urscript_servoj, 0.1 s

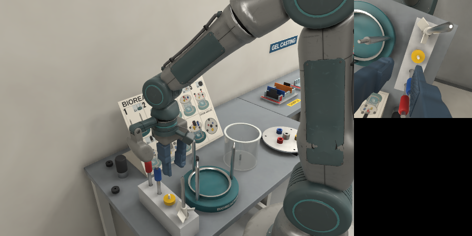R joints -20 4 128 1 48 19, 383 129 187, -1 1 -100, 0 100 1, 32. Torso joints 149. Base. Camera -100 491 698, 67 -56 -49, -66 -75 -4
servoj([-0.3459, 0.0744, 2.2292, 0.0116, 0.8394, 0.3379])
rq_move(163)
set_torso([0.149])
set_base([0.000, 0.000, 0.0000])

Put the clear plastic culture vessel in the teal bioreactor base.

servoj([-0.2097, 0.0619, 2.2384, -0.0022, 0.8446, 0.2105])
